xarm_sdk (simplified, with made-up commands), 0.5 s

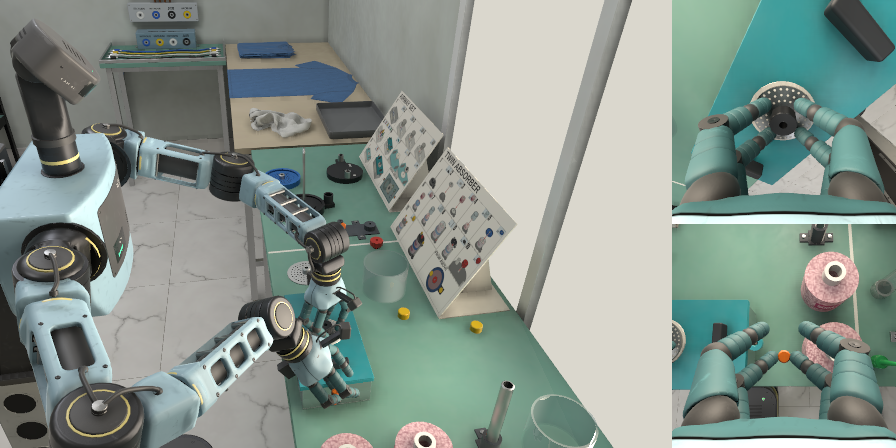R 496 -274 135, 58 0 -82, 0 -100 0, 29, tips 18 -23 131, 19 23 131, -19 14 129, -19 -14 130. L 504 -73 91, 1 0 -100, -82 -57 -1, 22, tips 19 18 129, 19 -21 130, -19 -16 129, -19 20 129. Base. Camera 335 -891 885, 19 82 -54, 98 -20 3
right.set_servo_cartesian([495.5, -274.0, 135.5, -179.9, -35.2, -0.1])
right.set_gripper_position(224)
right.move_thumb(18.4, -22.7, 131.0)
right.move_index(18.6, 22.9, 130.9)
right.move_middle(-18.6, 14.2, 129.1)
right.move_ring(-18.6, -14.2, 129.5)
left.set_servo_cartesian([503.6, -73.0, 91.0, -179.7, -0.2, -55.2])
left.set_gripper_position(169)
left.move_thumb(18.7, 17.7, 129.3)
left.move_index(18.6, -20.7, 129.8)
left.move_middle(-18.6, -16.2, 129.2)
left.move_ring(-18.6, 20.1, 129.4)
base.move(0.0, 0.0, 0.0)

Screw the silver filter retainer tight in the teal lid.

right.set_servo_cartesian([497.1, -274.2, 135.1, -179.9, -35.1, 0.0])
right.set_gripper_position(226)
right.move_thumb(18.4, -22.9, 131.0)
right.move_index(18.6, 23.4, 131.1)
right.move_middle(-18.6, 12.2, 128.3)
right.move_ring(-18.6, -11.7, 128.0)
left.set_servo_cartesian([504.4, -72.8, 81.8, -180.1, -0.2, -102.0])
left.set_gripper_position(76)
left.move_thumb(19.0, 16.3, 129.8)
left.move_index(18.6, -13.4, 128.7)
left.move_middle(-18.6, -13.8, 129.4)
left.move_ring(-18.6, 12.9, 128.7)
base.move(0.1, 0.2, 0.0)
